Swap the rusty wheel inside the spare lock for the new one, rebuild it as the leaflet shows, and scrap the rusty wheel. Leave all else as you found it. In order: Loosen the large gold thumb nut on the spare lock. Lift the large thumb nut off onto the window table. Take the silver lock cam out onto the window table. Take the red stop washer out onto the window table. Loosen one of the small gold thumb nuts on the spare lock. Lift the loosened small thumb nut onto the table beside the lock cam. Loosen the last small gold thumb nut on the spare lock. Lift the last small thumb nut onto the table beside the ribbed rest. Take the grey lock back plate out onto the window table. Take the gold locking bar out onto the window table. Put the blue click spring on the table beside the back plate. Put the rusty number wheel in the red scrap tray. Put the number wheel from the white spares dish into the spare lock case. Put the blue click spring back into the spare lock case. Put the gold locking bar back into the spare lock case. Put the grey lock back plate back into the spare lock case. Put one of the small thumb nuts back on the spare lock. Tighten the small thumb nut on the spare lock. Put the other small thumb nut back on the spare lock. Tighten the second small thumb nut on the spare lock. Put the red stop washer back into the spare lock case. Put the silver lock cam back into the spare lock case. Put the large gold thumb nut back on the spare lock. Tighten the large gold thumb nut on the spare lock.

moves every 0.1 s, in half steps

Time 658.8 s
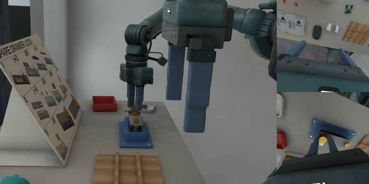C514 R500572485500600500548500412030e544493541 L515528343500600500494500600110e585468316

R500500500502608499500
R500500500500610500500
R500500500501610502500e500490497
R500500500501610502500
R500500500500608500500
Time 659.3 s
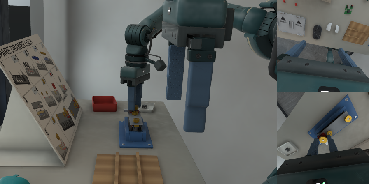C514 R500572485500600501449500414030e544491540 L515528343500600500494500600110e585468316

R500500500500608500500e499486493
R500500500500608500500e499502498
R500500500500608500500
R500500500500608500500
R500500500500602500500
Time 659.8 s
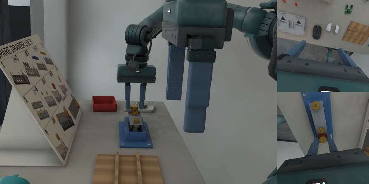C514 R500572485499600500400499498030e544491540 L515528343500600500494500600110e585468316

R500500500502564499500
hold
R500500500
hold
R500500500500500500470
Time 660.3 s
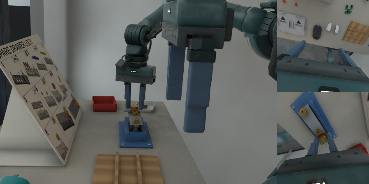C514 R500572485500600501404500526030e544490539 L515528343500600500494500600110e585468316

hold
hold
hold
R500500500498492501500
R500500500498454501500
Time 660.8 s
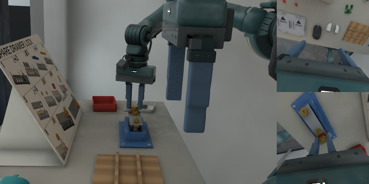C514 R500572485499600500402499520024e544490540 L515528343500600500494500600110e585468316

R500500500499414498500
R500500500500394500500
R500500500500392500500e501506504
R500500500500392500500
R500500500500390500500
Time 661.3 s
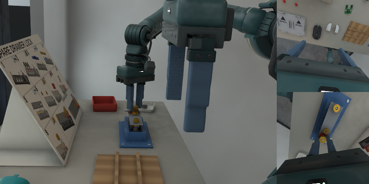C514 R500572485500600501429500429024e544493541 L515528343500600500494500600110e585468316

R500500500500390500500e501504502
R500500500499390498500
R500500500499392498500
R500500500500392500500e501506504
R500500500500392500500
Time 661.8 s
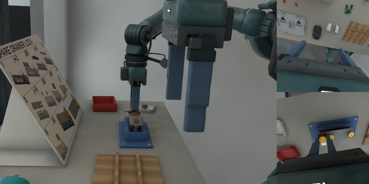C514 R500572485500600501524501403024e544495541 L515528343500600500494500600110e585468316

R500500500500390500500e500502500
R500500500500392500500
R500500500499390498500
R500500500499390498500e500506503
R500500500500392500500
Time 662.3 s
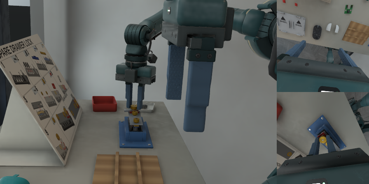C514 R500572485500600501596500471024e544496542 L515528343500600500494500600110e585468316

R500500500498392501500
R500500500499390498500e501502502
R500500500499392498500
R500500500500392500500
R502500499500390500500
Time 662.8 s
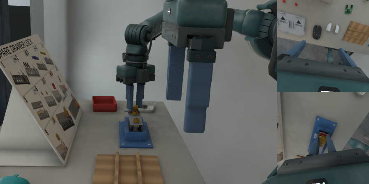C514 R500572485500600500581500559024e544497542 L515528343500600500494500600110e585468316

R500500500500390500500e501500502
R500500500499392498500
R500500500500392500500
R500500500500390500500
R500500500500390500500e499500498
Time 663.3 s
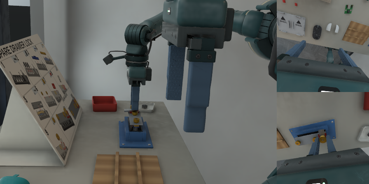C514 R500572485500600500481500598024e544499543 L515528343500600500494500600110e585468316

R500500500500392500500
R500500500500398500500
R500500500500436500500
hold
hold
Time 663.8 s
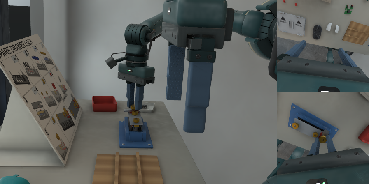C514 R500572485500600500430499571024e544499543 L515528343500600500494500600110e585468316

R500500500500500500500
hold
R500500500500500500510
R500500500500500500506
hold
hold
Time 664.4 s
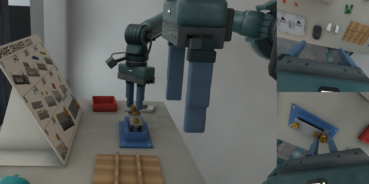C514 R500572485500600500430499571030e544499543 L515528343500600500494500600110e585468316

R500500500500508500500
R500500500500546500500
R500500500500586500500e500490497
R500500500500604500500
R502500499500608500500
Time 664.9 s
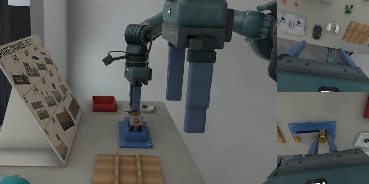C514 R500572485500600500486500599030e544498543 L515528343500600500494500600110e585469316

R500500500500608500500
R500500500502608499500
R500500500502610499500e497492497
R500500500500610500500
R500500500500610500500
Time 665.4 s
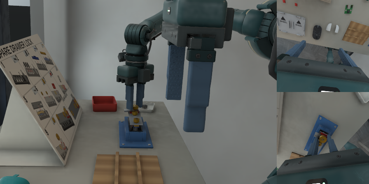C514 R500572485500600501578500563030e544497542 L515528343500600500494500600110e585468316

R500500500500608500500e500492497
R500500500501608502500
R500500500501608502500
R500500500500608500500
R500500500500610500500
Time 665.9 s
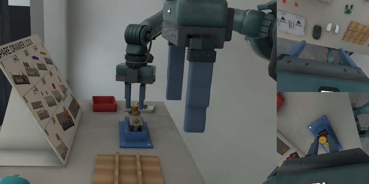C514 R500572485500600501597500476030e544496542 L515528343500600500494500600110e585468316

R500500500500610500500e499488496
R500500500500608500500
R500500500500608500500
R500500500500608500500
R500500500500608500500
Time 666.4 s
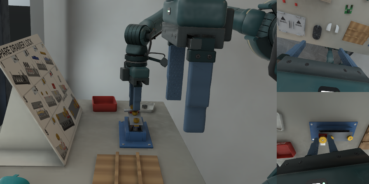C514 R500572485500600500529500404030e544495541 L515528343500600500494500600110e585468316

R500500500501608502500e499490496
R500500500502610499500
R500498500502610499500
R500500500500608500500
R500500500500608500500e500490497
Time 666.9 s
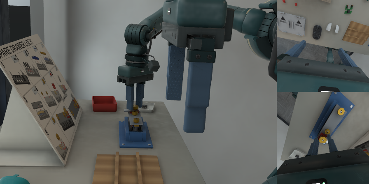C514 R500572485500600500426500433030e544493541 L515528343500600500494500600110e585468316

R500500500500608500500
R500500500501608502500
R501502502502610499500
R500500500500602500500e498490494
R500500500500564500500
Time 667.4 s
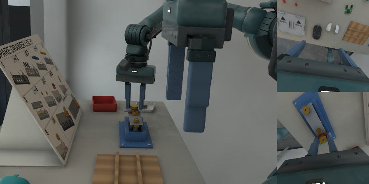C514 R500572485500600500403499523030e544491540 L515528343500600500494500600110e585468316

hold
R500500500
hold
R500500500500500500470
hold
hold
